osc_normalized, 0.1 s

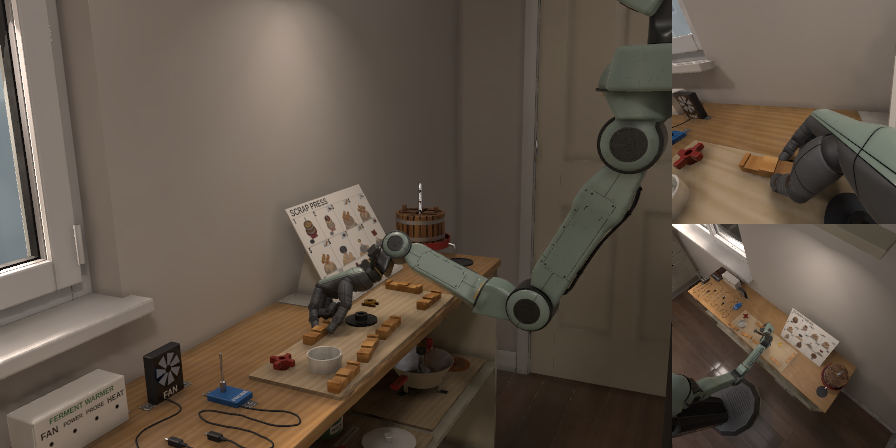R 621 365 830, -23 61 -75, 93 36 0, 9, tips 19 35 148, 21 74 150, 8 52 86, -13 48 76. Camera -533 1279 1408, 75 -63 -22, -65 -76 -4

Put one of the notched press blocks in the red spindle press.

[0.000, 0.000, 0.000, 0.000, 0.000, 0.000, 1.00, 0.000, 0.000, 0.000, 0.000, 0.000, 0.000, 0.000, 0.000, -0.006, 0.000, -0.002, -0.008]
